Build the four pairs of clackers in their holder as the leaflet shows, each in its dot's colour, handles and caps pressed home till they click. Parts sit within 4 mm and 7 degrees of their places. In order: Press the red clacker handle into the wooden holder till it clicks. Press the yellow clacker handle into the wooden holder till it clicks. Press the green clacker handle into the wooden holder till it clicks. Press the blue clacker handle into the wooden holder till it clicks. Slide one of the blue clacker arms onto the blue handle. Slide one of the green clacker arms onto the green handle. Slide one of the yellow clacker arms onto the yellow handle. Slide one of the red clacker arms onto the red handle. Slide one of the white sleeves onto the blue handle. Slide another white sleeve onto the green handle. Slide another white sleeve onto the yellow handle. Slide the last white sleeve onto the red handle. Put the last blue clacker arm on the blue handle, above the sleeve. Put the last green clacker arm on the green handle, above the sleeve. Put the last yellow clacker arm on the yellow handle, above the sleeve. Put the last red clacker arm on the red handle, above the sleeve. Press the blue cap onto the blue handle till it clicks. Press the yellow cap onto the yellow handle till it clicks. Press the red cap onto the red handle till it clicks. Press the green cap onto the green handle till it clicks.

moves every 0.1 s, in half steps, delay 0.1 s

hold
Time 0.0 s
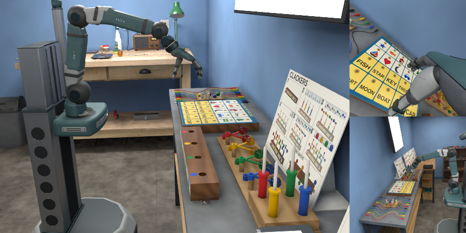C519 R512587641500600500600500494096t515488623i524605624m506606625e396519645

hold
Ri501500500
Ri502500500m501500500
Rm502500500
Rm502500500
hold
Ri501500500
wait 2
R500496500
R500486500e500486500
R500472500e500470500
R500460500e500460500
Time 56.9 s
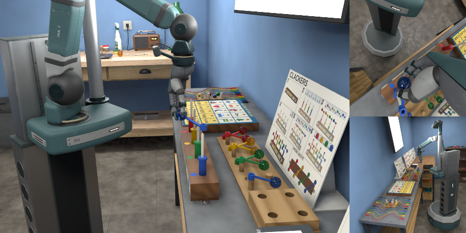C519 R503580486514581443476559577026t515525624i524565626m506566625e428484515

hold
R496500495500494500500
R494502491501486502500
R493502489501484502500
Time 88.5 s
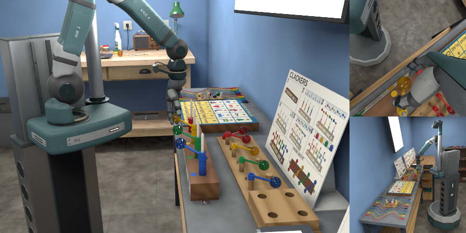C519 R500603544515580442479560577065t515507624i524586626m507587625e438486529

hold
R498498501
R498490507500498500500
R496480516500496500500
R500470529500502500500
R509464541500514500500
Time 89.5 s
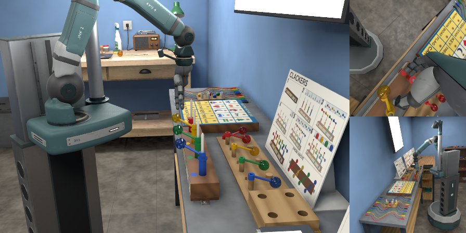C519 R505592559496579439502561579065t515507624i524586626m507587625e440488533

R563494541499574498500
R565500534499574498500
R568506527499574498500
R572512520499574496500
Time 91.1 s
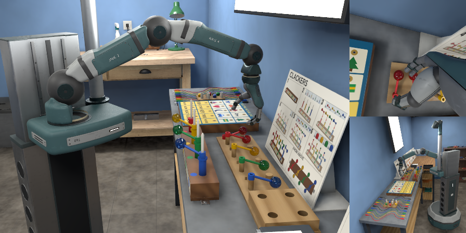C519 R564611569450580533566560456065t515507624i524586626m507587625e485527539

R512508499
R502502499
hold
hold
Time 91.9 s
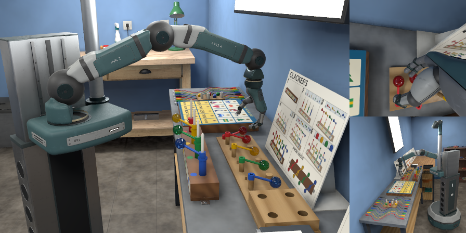C519 R566615569454580538562560450056t515512624i524583626m507583625e488531539

R498548501500500500500i500495500m500495500
R495546504t500504500i500495500m500495500
R493536504t500503500i500495500m500495500
R493522504500498500500t500504500i500495500m500495500
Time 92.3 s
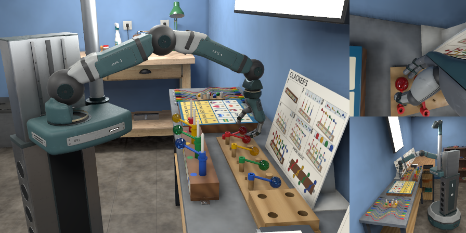C519 R566624569453580538562560450046t516517624i524578626m507577625e489535539

R497510503i500495500m500495500
Rt500504500i500494500m500495500
Ri500494500m500495500
Rt499504500i500494500m500495500
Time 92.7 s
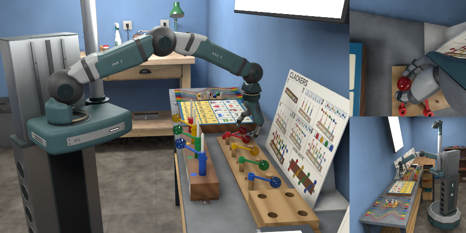C519 R565626570453580537563560451036t516520624i524571626m507571625e489535540

Rt499504500i500494500m500495500
Rt500504500i500494500m500495500
Rt501504499i499497499m500497499
Rt502515497i499493498m500493497
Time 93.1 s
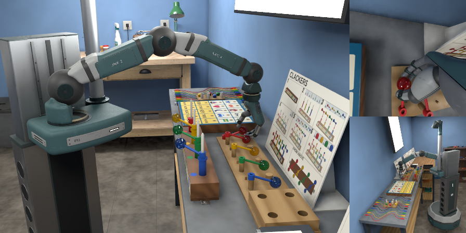C519 R565626570453580537563560450030t515522624i524566626m507567626e489535540

Rt503526492i498488495m499488494
R498496501t502520495i499489497m499490496
R498486501t502520494i498488496
R498474501t501517495i498490497m500492497
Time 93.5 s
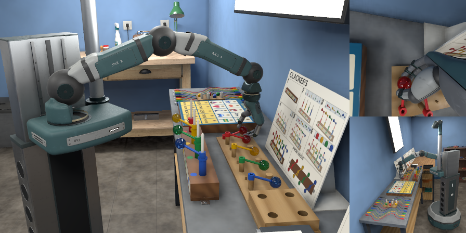C519 R565626570453580537563560450026t515525624i524566625m506566625e489535540

R496460499500494500500
R487448499500484500500
R468440498499462498500
R451434497499444498500
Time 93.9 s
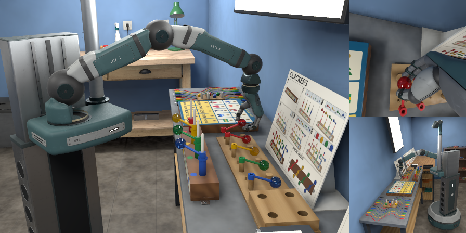C519 R563617570450580533567560456027t515524624i524566625m506566625e487531540

R437434497500432500500t502519495
R431436498500428500500t502522494i499488497m500490497
R427438499498426501500t503525492i498487496m500489496
R423440500498426501500t503526492i498486496
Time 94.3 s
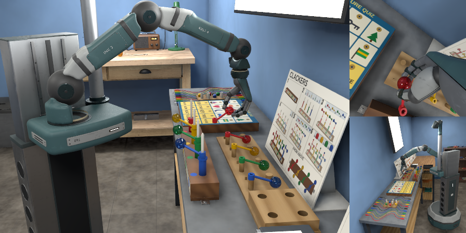C519 R549603568442581505581559494026t515525624i524566625m506566625e478516539

R421442501498426501500m499488495
R419446501498426501500
R420450503498426501500
R421454507499426502500
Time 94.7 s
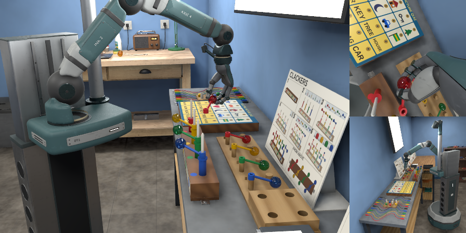C519 R533592567448581474573558536026t515525624i524566625m506566625e464502538

R422460511499426502500
R424466510499426502500
R427472512499426502500
R429478513499428502500
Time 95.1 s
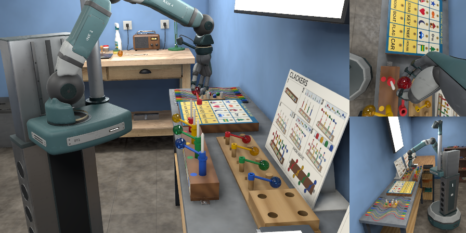C519 R517584568470581450543559568026t515525624i524566625m506566625e451493537

R434486516499428502500
R436490515499428502500
R442496516499432502500
R452498513499440502500
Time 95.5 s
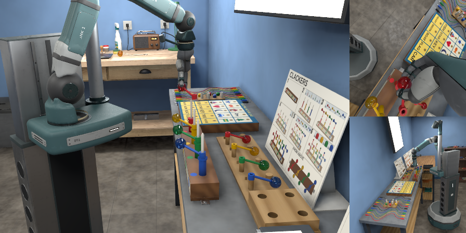C519 R504581571499580440502560580026t515525624i524566625m506566625e439488535

R468500511499456502500
R479500506500474500500t502523493i498488496m500490496
R490500503500488500500t501517495i498490497m500493497
hold
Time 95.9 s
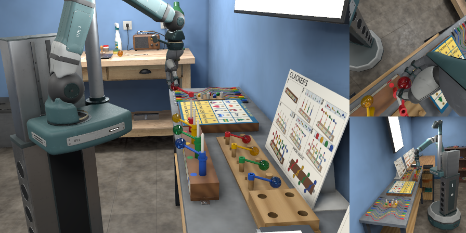C519 R498581573516580442479560577026t515525624i524566625m506566625e434486534

Ri499490497
hold
R499500498500498500500
R496500495500492500500
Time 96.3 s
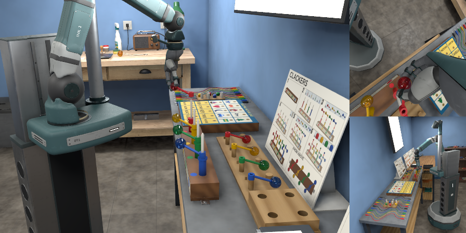C519 R498581573516580442478560577026t515524624i524566625m506566625e434486534

R493502489501484502500
R491500488499480502500
R490500486500478500500
R492500486500478500500
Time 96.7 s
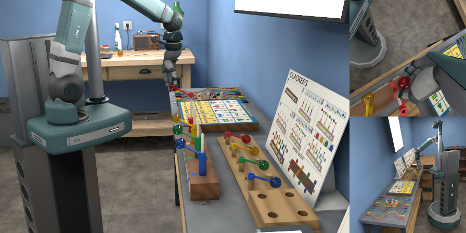C519 R497581571522580444469560573026t515524624i524566625m506566625e433486533

R494500485501480502500
R494500487499480502500
R494500487499480502500
R494502487500480500500
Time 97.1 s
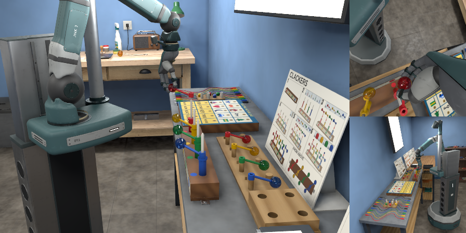C519 R496581568530580448457560567026t515524624i524566625m506566625e430485531

R494502485500480500500
R496500485501480502500
R496500486499480502500
R496500486501480502500
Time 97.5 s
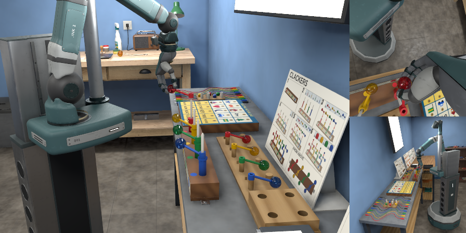C519 R495581565537580453447560560026t515524624i524566625m506566625e428484530

R498500486500480500500
R498500486500482500500
R498500486501482502500
R499500488499482502500
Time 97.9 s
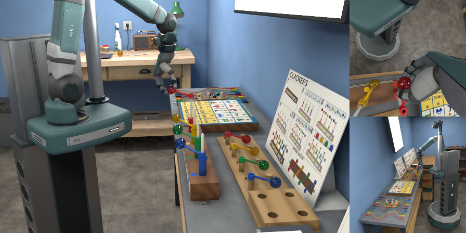C519 R495582562543580459439560552026t515524624i524566625m506566625e426484528

R501500487501482502500
R501500487500482500500
R500500485500482500500
R500500485501482502500t503518495i498490497m500493498
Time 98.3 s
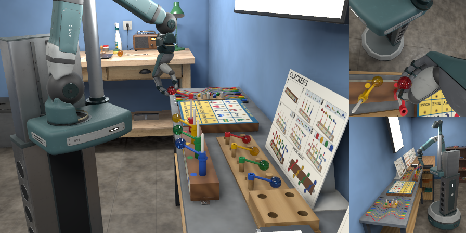C519 R496582560548581465432559543026t515524624i524566625m506566625e425483527

R501500487501482502500
R501500487501482502500
R501502489501482502500
R500506494
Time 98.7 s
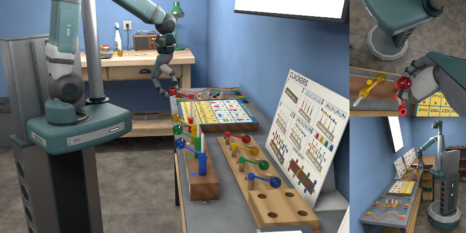C519 R496582557551581472426558533027t515524624i524566625m506566625e424483526

R501508498
R500512500500500500500
R500514500
R500516500
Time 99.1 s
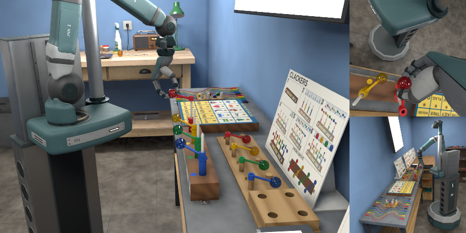C519 R496584557552581474425558531027t515524624i524566625m506566625e424483526

R499518498
R499516498
R500514500
hold
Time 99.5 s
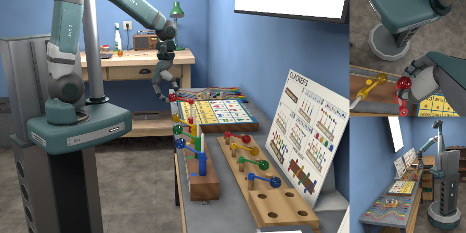C519 R496588557552581474425558531027t515524624i524566625m506566625e426483527

R498504501
hold
hold
R499510498
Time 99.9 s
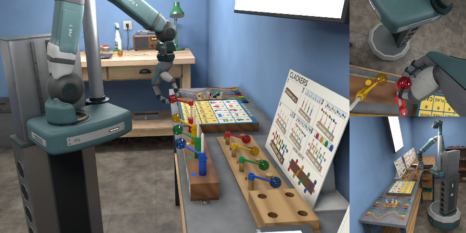C519 R496589557552581474425558531027t515524624i524566625m506566625e426483527

R499522498
R500536500
R500542500t501518495
R500544500t501519495i498489497
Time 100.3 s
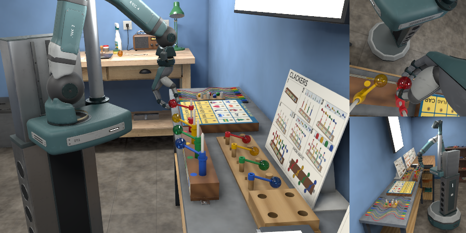C519 R496594557552581474425558531027t515524624i524566625m506566625e429484528

R498540499t501522494i498488496m500491497
R496530501501502498500t502525492i498486495m500490496
R495520504501508498500t503526492m500489496
R493510512501520496500
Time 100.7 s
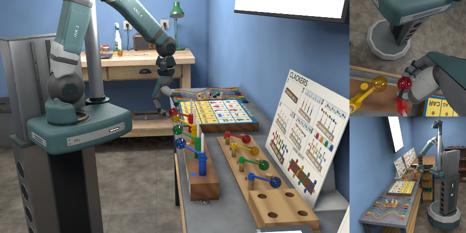C519 R496602557552581473426559533026t515525624i523566625m506566625e433485531

R494504524503534495500
R497500534503548495500
R500500539501556498500
R505500542500558500500
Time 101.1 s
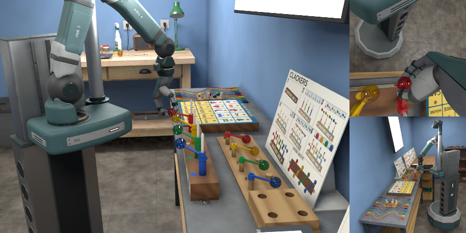C519 R495603562545580460440560553026t515524624i523565625m506565625e434486533

R511500541500558500500
R515500539500556500500
R515500533500552500500
R513500523500540500500
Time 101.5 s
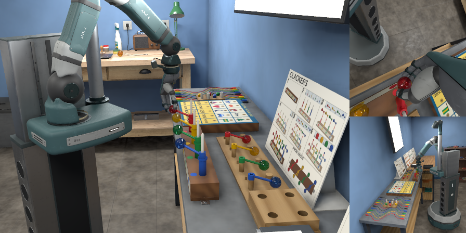C519 R497603570525580445467560573026t515524624i523565625m506565625e439488538

R508500514500524500500
R504500507500510500500
hold
hold
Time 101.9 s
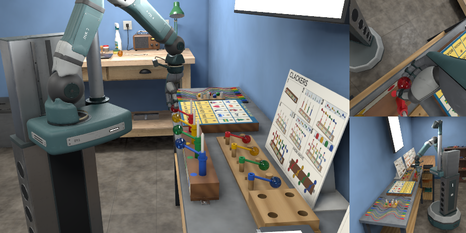C519 R498603573516580442479560577026t515524624i523565625m506565625e442490540

hold
Rt500514496i499493498m500495498
Rt500499500i500499500m500499500
Rt500498500i500502500m500502500
Rt500496500i500504500m500504500
Rt500496500i500507500m500508500
Rt500496500i500507500m500508500
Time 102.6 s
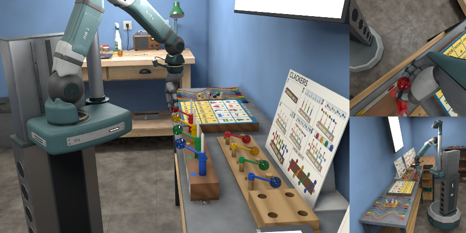C519 R498603573516580442479560577031t515521624i523568625m506567625e442490540

Rt500499500m500505500
hold
R499500498
hold
R499494502
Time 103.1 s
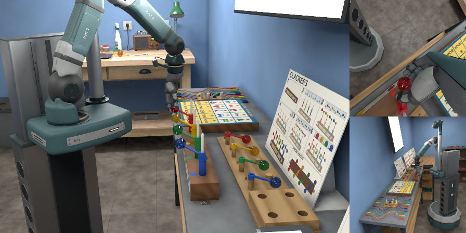C519 R498603573516580442479560577041t515519624i523575625m506575625e442490540

R496486509
R494476514502496499500
R490466517502494499500
R482456509500494500500
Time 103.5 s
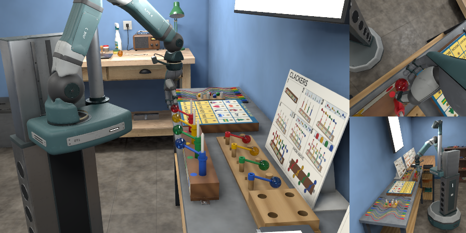C519 R497599575517580443477560577041t515519624i523575625m506575625e441489540

R469446492
R461440478500500500500
R459438472
R466450474
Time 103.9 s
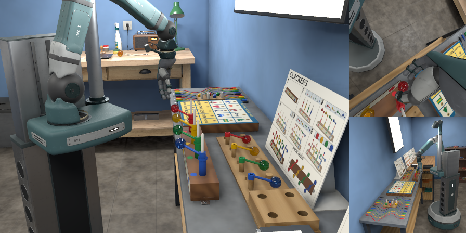C519 R490587573519580443476560576041t515519624i523575625m506575625e432486534

R477466484
R487482491
hold
R499498498
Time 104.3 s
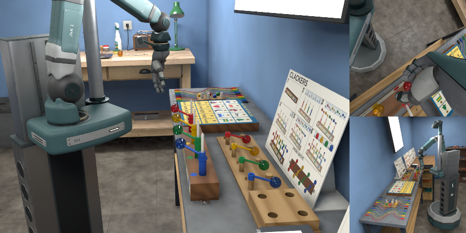C519 R486581570519580443476560576041t515519624i523575625m506575625e424483528

hold
hold
B500500498
B500500490
B500500477
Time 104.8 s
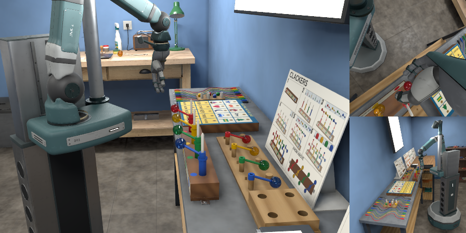C519 R486581569518580443477560576041t515519624i523575625m506575625e424483528

R501500498 B500500463
B500500452
B500500443
R499500498500502500500 B500500435
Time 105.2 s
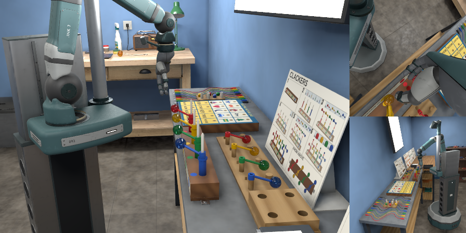C519 R490581559511580441486560579041t515519624i523575625m506575625e424483526

B500500428
B500500424
B500500422
B500500422
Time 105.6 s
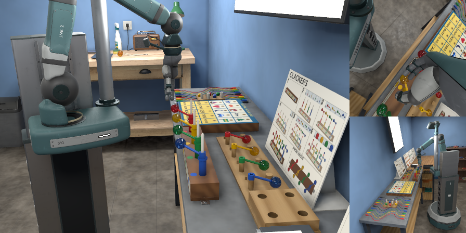C519 R494581539498580440503560580041t515519624i523575625m506575625e423483522

B500500424
B500500427
B500500434
B500500442
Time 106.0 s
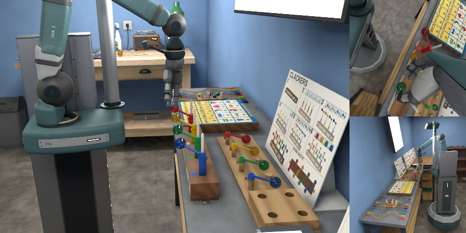C519 R494581519485580442521560577041t515519624i523575625m506575625e420483518

B500500452
B500500462
B500500474
R500500503 B500500487
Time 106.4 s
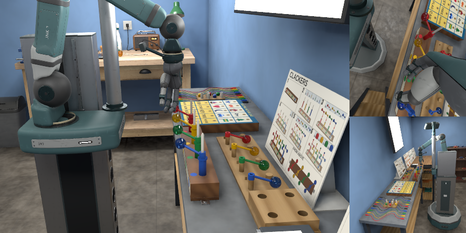C519 R492581507477580445531560574041t515519624i523575625m506575625e418483515

B497500496
B488500500
B475500501
B462500501
